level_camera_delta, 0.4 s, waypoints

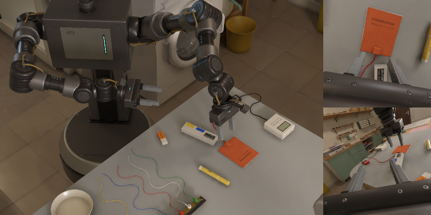R -42 1284 1364, 99 6 -13, -14 13 -98, 58. L 212 1337 1221, 14 98 -14, -71 0 -71, 54. Camera 1402, -1 70 71, 100 2 0

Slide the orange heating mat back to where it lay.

L508547494500500500486
